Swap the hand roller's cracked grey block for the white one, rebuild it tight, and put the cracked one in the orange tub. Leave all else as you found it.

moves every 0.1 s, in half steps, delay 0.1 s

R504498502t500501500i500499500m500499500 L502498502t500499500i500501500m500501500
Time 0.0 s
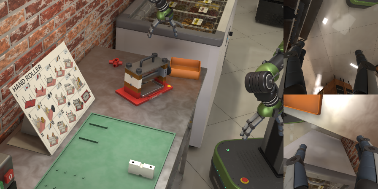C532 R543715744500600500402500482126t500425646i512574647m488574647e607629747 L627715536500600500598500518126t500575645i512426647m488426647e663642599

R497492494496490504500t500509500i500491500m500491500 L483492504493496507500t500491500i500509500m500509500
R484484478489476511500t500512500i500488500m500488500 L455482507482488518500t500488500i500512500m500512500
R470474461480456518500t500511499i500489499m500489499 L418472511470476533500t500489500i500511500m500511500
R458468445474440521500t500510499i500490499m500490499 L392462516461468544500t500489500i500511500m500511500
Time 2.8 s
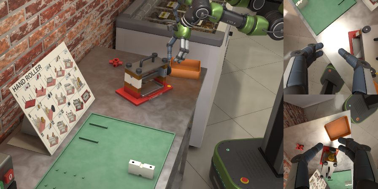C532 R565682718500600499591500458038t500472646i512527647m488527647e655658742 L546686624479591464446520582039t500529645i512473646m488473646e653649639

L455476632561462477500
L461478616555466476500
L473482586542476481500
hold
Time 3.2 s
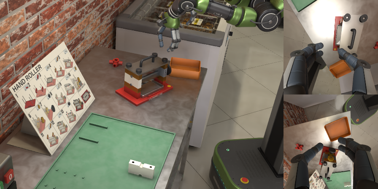C532 R565682718500600500591500458038t500472646i512527647m488527647e655658743 L539683644496600492432503573039t500529645i512473646m488473646e640641641

L495492524513492493500
R504498500
hold
hold
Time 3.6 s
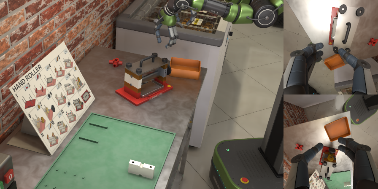C532 R565682718500600500591500458038t500472646i512527647m488527647e655658743 L538682649500600500429500570039t500529645i512473646m488473646e636638641

hold
hold
hold
R504498500 L506498499
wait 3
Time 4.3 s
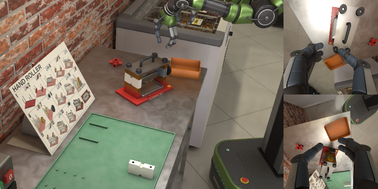C532 R565682718500600500591500458038t500472646i512527647m488527647e655658743 L538682649500600500428500570039t500529645i512473646m488473646e636638641

hold
B500501500
B503506497
B507515491
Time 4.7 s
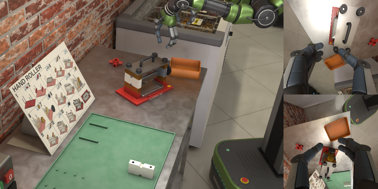C532 R565682718500600500591500458038t500472646i512527647m488527647e656658743 L538682649500600500428500570039t500529645i512473646m488473646e636638641

B513526484
B518537479
B523546474
B526552470
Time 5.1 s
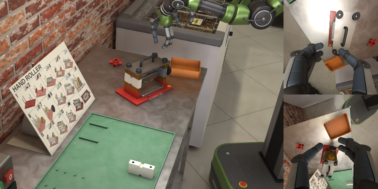C532 R563682713500600499589500454038t500472646i512527647m488527647e654658734 L532682646500600499432501573039t500529645i512473646m488473646e631638634

B529557466
B531561464
R504498504 B532563463
B532562463
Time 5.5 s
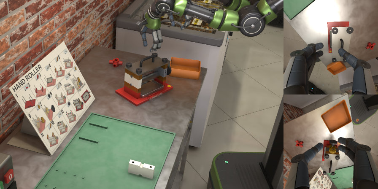C532 R557682700500600500584500446038t500472646i512527647m488527647e650658715 L519682636500600500439500579039t500529645i512473646m488473646e617638617

B531560464
B529556467
B525550471
B521543475
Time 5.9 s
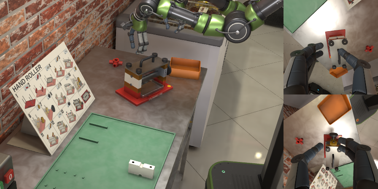C532 R549682689500600500578500438038t500472646i512527647m488527647e643658694 L505682629500600500447500585039t500529645i512473646m488473646e601638600

B517534480
B512524485
B506513492
hold
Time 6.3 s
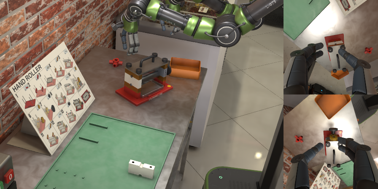C532 R544682684500600500575500434038t500472646i512527647m488527647e638658683 L498682626500600500452500588039t500529645i512473646m488473646e591638591

hold
hold
hold
hold
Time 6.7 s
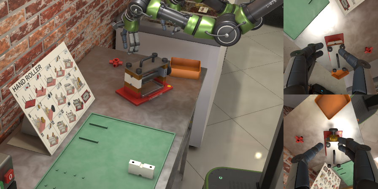C532 R545682685500600500575500433038t500472646i512527647m488527647e638658682 L499682627500600500452500588039t500529645i512473646m488473646e590638590

hold
hold
hold
hold
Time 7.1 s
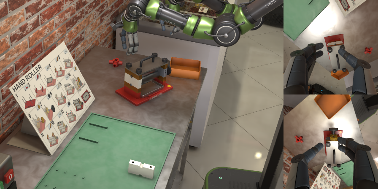C532 R544682684500600500575500433038t500472646i512527647m488527647e638658682 L498682626500600500452500588039t500529645i512473646m488473646e590638590

hold
hold
hold
hold
R502500500
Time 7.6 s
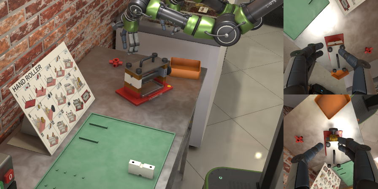C532 R545682684500600500575500433038t500472646i512527647m488527647e638658682 L498682627500600500452500588039t500529645i512473646m488473646e590638590

R502508500e496508501 L504508499e496506501
R504524499e496524501 L504524499e496522501
R504544499e498542500 L504544499e496540501
R502560500e500554500 L502560500e496552501
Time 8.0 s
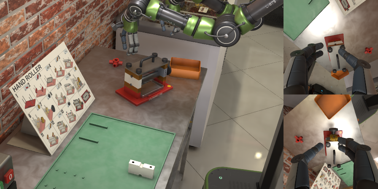C532 R545683684500600500575500433038t500472646i512527647m488527647e638659682 L498683627500600500452500588039t500529645i512473646m488473646e590639590

R502568500e500560500 L502568500e496556501
R502566500e498560500 L502566500e496558501
R502562500e498560500 L502562500e496558501
R502554500e496560499 L502554500e496558501
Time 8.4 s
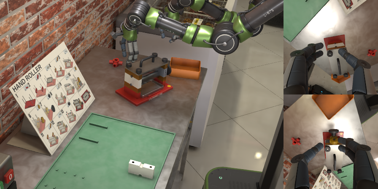C532 R545693684500600500575500433038t500472646i512527647m488527647e638668682 L498693627500600500452500588039t500529645i512473646m488473646e590647590

R502540500e492552500 L502540500e494550501
hold
hold
L504500499
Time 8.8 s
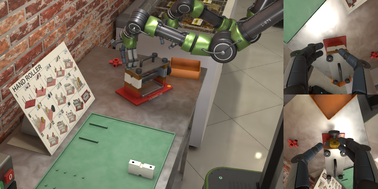C532 R545700684500600500575500433038t500472646i512527647m488527647e638676682 L498700627500600500452500588039t500529645i512473646m488473646e590656590

hold
hold
hold
hold
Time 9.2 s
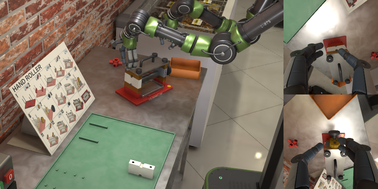C532 R544700684500600500575500433038t500472646i512527647m488527647e638676682 L498700627500600500452500588039t500529645i512473646m488473646e590656590

R500500478 L504500522
R497500452 L505500548
R493500420 L509500578
R489500402 L510500596
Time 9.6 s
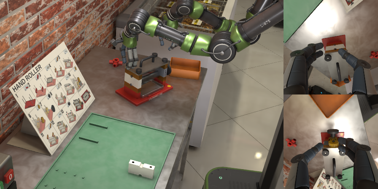C532 R544701681500600500575500433038t500472646i512527647m488527647e637676681 L498701630500600500452500588039t500529645i512473646m488473646e590656591

R490498404 L512498593
R490496418 L510496582
R495496444 L509496555
R498498468 L506500529
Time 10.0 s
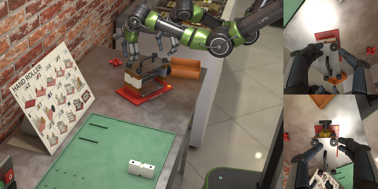C532 R542701667500600500575500433038t500472646i512527647m488527647e634675677 L499701644500600500452501588039t500529645i512473646m488473646e589653598

R502502487
R501502496 L503502504
hold
hold
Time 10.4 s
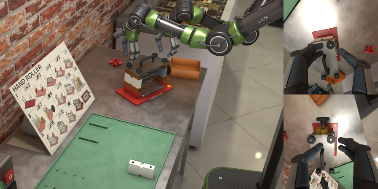C532 R542701664500600500575500433038t500472646i512527647m488527647e633675676 L500701647500600500452500588039t500529645i512473646m488473646e589653599

hold
hold
R502512500 L502512500502502502500
R500526498500500502500 L502526498
R497540494 L497542494
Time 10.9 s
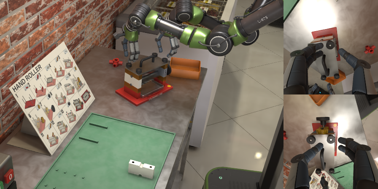C532 R542702664500600500575500433038t500472646i512527647m488527647e633675676 L500702647500600500453500588039t500529645i512473646m488473646e589653599

R492546489t500503500i500498500m500498500 L490546492t500497500i500503500m500503500
R489540484t500504499i500497499m500497499 L484538489i500502500m500502500
R485528485t500503500i500496500m500496500 L480526490i500503500m500503500
R479514498t500502500i500498500m500498500 L481514506t500498500
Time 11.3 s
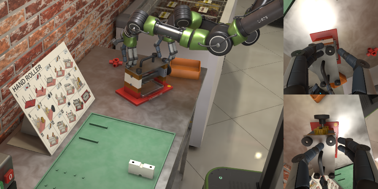C532 R540708663500600500575500433034t500474645i512525646m488525646e634675676 L498708646500600501453499588034t500526645i512475646m488475646e588652599

R479504518t500506499i500495499m500495499 L488506523t500494498i500505499m500505499
R497500537t500501500i500499500m500499500 L511500537t500499500i500501500m500501500
R522498549t500505498i500493498m500496499 L538498540t500495499i500504499m500506499
R545500544t500508497i500485496m500493498 L558498528t500492497i500506498m500512497
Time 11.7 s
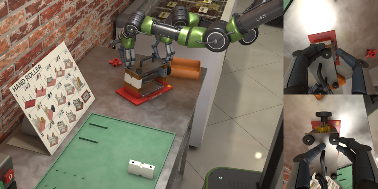C532 R538709664500600500575500433032t500478645i512531648m488522646e632674676 L496710647500600501453499588032t500523645i512478646m488471647e585649600

R556500528t500510497i500483496m500492498 L563498508t500490497i500508498m500516497
R551502502502498500500i500487497m500488497 L548498485m500511497
R536502475t500505499i500493499m500486497 L524498467t500495499i500512498m500507499
R505500452t500491504i500506503m500500501 L487498456t500509504i500500501m500494502
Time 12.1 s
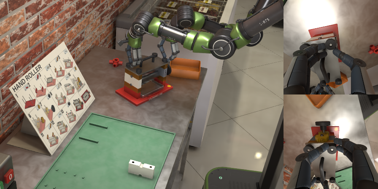C532 R545709667499600500575500434013t500487642i512515644m488519645e639677678 L504710648499600501453499588013t500513642i512481645m488485644e592656600

R479498443t500489504 L461500455t500510504i500495502
R456500450t500490503 L441500467t500510503
R440502465t500496501 L436504484t500505501
R448502494t500502500i500501500m500501500 L453502511i500499500m500499500
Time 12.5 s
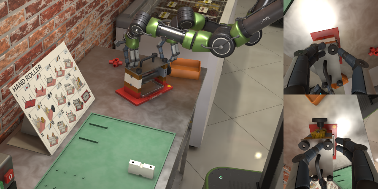C532 R543709662499600500575501433032t500472647i512521647m488521647e636676676 L499709645500600501453499588031t500526646i512479647m488479646e590654598

R469498528t500503500 L485498538t500498500
R504496554t500503499 L522494553t500497499
R532496563t500503499 L552494551t500497499
R555498553i500494499 L568494534
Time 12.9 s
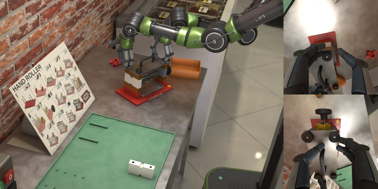C532 R537709663500600500575500434033t500476646i512530648m488521647e631674675 L495710647500600501453499588032t500524646i512478647m488472648e585649600

R559500532i500489498 L567498510m500509499
R551502501i500491498 L548500483t500499500i500505499m500507499
R533502469i500498499m500493498 L519500460i500507498m500502499
R502500449m500496499 L484500450i500504499m500500499
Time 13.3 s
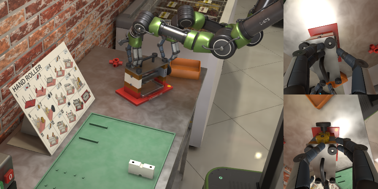C532 R545709668499600500575501434028t500477646i512520646m488523647e639677678 L504709649499600501453499588028t500523645i512477647m488479647e592656600

R476498441i500502500m500499500 L458498451i500501500m500499500
R454498454 L444498472
R445498470t500505499 L439500491i500499500
R453498499t500507499 L458500516t500494499
